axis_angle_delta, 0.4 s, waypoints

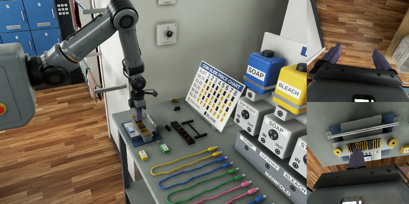R 82 -594 75, 0 0 -100, -100 -4 0, 1. L 579 58 33, 0 0 -100, 0 100 0, 94. Base. Camera -916 -289 786, 80 -31 -51, -37 -93 -1

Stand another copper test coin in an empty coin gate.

right position: 0.0 0.0 -1.0; rotation: -0.23 0.19 0.95 0.1; gripper: 0.0
left position: 0.0 0.0 0.0
base: 0.0 0.0 0.0
